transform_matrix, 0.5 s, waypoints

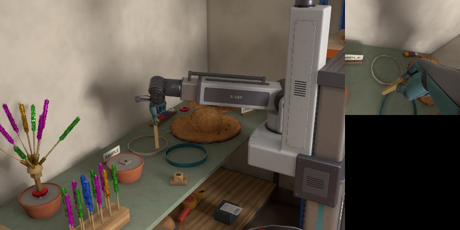R 587 180 953, -3 2 -100, 66 -75 -4, 0, tips 15 40 122, 16 67 123, 7 33 75, -8 29 67, -17 31 59. Base. Camera -450 1475 1696, 54 -74 -40, -82 -57 -5
matrix: 0.752 0.658 -0.028 0.587 0.659 -0.752 0.023 0.180 -0.006 -0.036 -0.999 0.953; gripper: 0.000; thumb: 0.015 0.040 0.122; index: 0.016 0.067 0.123; middle: 0.007 0.033 0.075; ring: -0.008 0.029 0.067; little: -0.017 0.031 0.059
base: 0.000 0.000 0.000

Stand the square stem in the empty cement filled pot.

matrix: 0.692 0.721 -0.027 0.588 0.722 -0.692 0.018 0.200 -0.006 -0.032 -0.999 0.961; thumb: 0.016 0.047 0.120; index: 0.016 0.060 0.122; middle: 0.007 0.033 0.076; ring: -0.008 0.029 0.065; little: -0.016 0.031 0.060
